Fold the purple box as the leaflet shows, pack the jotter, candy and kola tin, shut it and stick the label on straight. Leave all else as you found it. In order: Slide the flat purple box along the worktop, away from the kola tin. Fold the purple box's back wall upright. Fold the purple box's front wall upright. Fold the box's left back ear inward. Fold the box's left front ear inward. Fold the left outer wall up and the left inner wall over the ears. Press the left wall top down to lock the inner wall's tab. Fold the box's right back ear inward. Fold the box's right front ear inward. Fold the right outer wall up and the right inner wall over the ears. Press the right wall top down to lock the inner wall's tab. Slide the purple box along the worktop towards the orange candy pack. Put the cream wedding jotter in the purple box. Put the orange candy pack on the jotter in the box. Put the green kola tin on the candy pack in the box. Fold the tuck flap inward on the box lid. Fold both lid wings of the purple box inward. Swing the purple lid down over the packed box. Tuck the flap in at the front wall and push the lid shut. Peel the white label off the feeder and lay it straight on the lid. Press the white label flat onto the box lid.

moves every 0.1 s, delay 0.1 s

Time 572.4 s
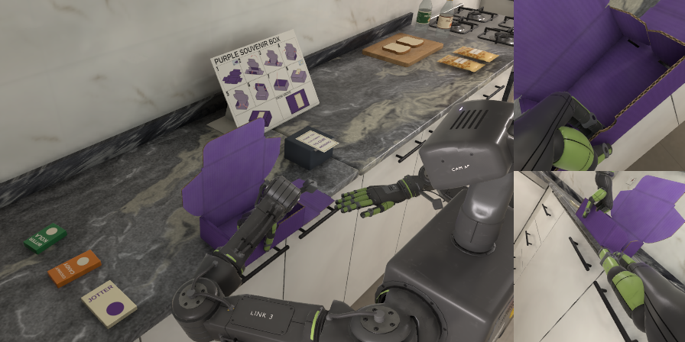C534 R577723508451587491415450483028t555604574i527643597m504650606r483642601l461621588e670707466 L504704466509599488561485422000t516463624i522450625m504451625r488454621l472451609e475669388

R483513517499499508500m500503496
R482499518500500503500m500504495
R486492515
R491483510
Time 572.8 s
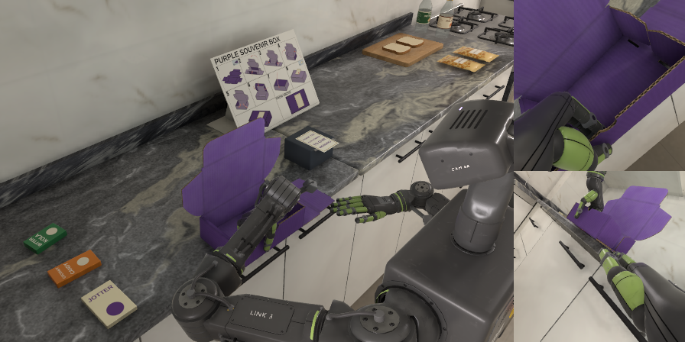C534 R571732514437577487425436484027t555604574i527643597m504649607r483642601l461621588e659714466 L504704466509599488561485422000t516463624i522450625m504451625r488454621l472451609e475669388

R495476505501500499500
R495473503501500498500m500504495
R493472503501500497500m500504494
R490472502501498496500m500505493
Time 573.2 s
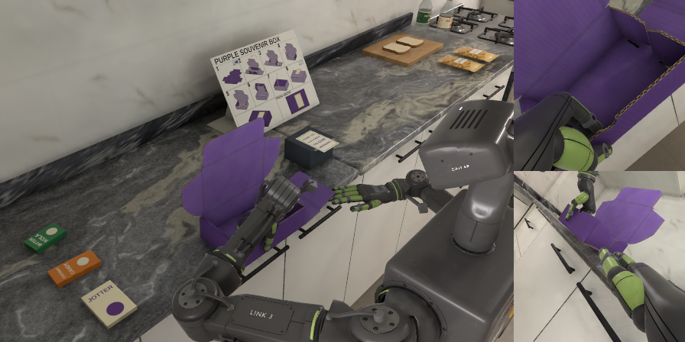C534 R568723518439578487424437484028t555604574i527643597m504649607r483642601l460621588e658712472 L504704466509599488561485422000t516463624i522450625m504451625r488454621l472451609e475669388

R489472501501497496500m500505492 Li497520490
R488472500501496496500m500505492
R488473499501495495500m500506491l500499500e494482525
R486474499502493496500m500506490
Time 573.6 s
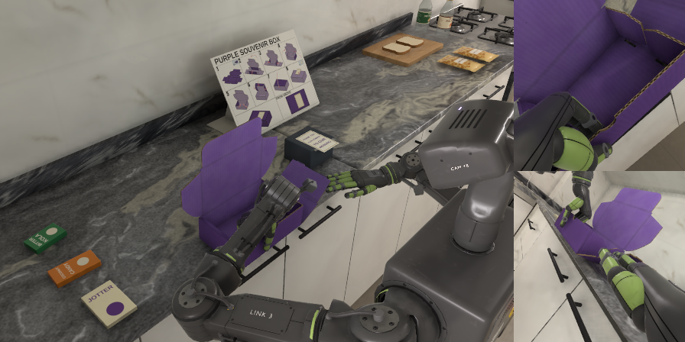C534 R563712519444582486421443480028t555604574i527644597m504650607r483642601l460621588e657707481 L504704466509599488561485422000t516463624i522449626m504451625r488454621l472451609e475669388

R484475500502491497500m500506490
R481478501501489497500i498500500m500504491l499504495
R479480501501487497500m500502494
R477482500502487497500m500502496
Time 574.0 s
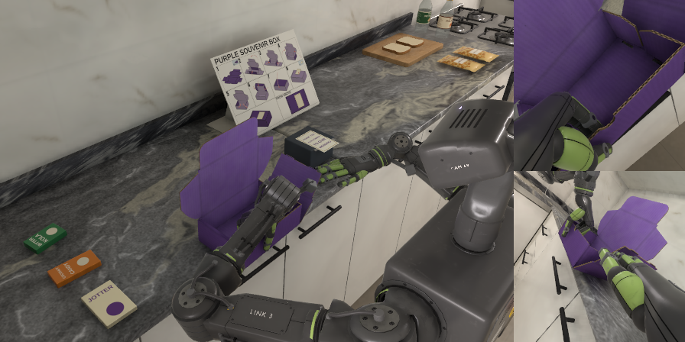C534 R557703519451585481421448468030t555604574i527643597m504654598r483642601l461619590e650700492 L504704466509599488561485422000t516463624i522449626m504451625r488455621l472451609e475669388

R476483498502488497500m500502498
R475486495502489497500i501500500m501501500
R475488493503489497500
R474489492503490497500m500500501 Lt501470485i497521489r500499500
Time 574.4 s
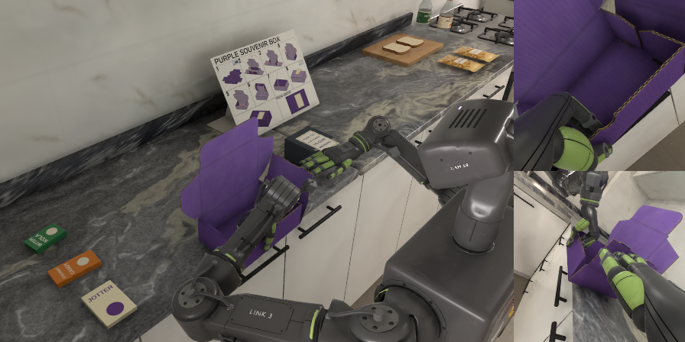C534 R547696519460588475426452453031t555604574i526644597m504656596r483642601l461620588e634695501 L504704466509599488561485422000t516463624i522449626m504451625r488455621l472451609e475669388

R475490492502491497500m500500502
R485494494501494498500m499500502
R495497497501498499500m499499502 Lt501471486m500503499r501502499
R500499499
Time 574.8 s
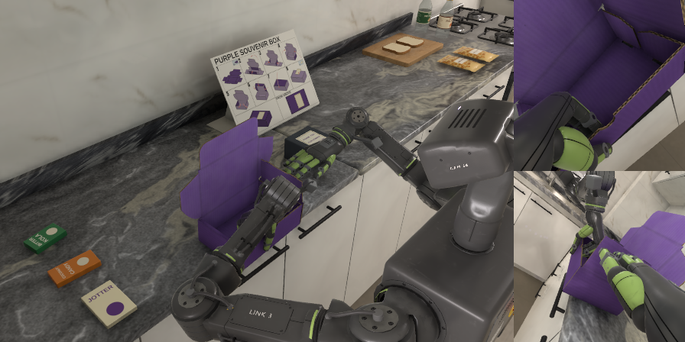C534 R538693516467590472431457442031t555604574i527644597m505656598r483642601l460621588e621691505 L504704466509599488561485422000t516463624i521449626m504451625r488454621l472451609e475669388

Rm499499502
Rm500499502
Rm500499502
Rt504498501i499498502r500501499l500499500
